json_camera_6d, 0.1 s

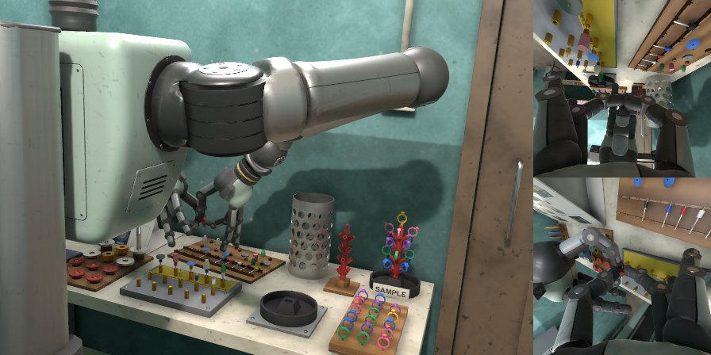R -141 94 1166, -63 66 41, 70 71 -6, 3, tips 0 -11 145, 23 89 140, 0 9 146, -23 79 145. L -158 112 1173, 62 78 -9, 38 -19 91, 0, tips 0 11 128, 23 -88 141, 0 -3 131, -23 -78 145. Base. Camera 500, 5 -97 -22
{"right": {"position": [-0.141, 0.094, 1.166], "rotation": [0.331, -0.248, 0.910, 0.701, 0.711, -0.061], "gripper": 0.003, "thumb": [0.000, -0.011, 0.145], "index": [0.023, 0.089, 0.140], "middle": [0.000, 0.009, 0.146], "ring": [-0.023, 0.079, 0.145]}, "left": {"position": [-0.158, 0.112, 1.173], "rotation": [-0.688, 0.597, 0.412, 0.377, -0.190, 0.906], "gripper": 0.000, "thumb": [0.000, 0.011, 0.128], "index": [0.023, -0.088, 0.141], "middle": [0.000, -0.003, 0.131], "ring": [-0.023, -0.078, 0.145]}, "base": [0.000, 0.000, 0.000]}

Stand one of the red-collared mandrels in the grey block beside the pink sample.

{"right": {"position": [-0.141, 0.093, 1.165], "rotation": [0.332, -0.248, 0.910, 0.701, 0.711, -0.061], "gripper": 0.000, "thumb": [0.000, -0.004, 0.141], "index": [0.023, 0.089, 0.140], "middle": [0.000, -0.004, 0.141], "ring": [-0.023, 0.078, 0.146]}, "left": {"position": [-0.158, 0.112, 1.173], "rotation": [-0.688, 0.598, 0.412, 0.377, -0.190, 0.906], "gripper": 0.001, "thumb": [0.000, 0.013, 0.128], "index": [0.023, -0.092, 0.138], "middle": [0.000, -0.007, 0.131], "ring": [-0.023, -0.085, 0.141]}, "base": [0.000, 0.000, 0.000]}
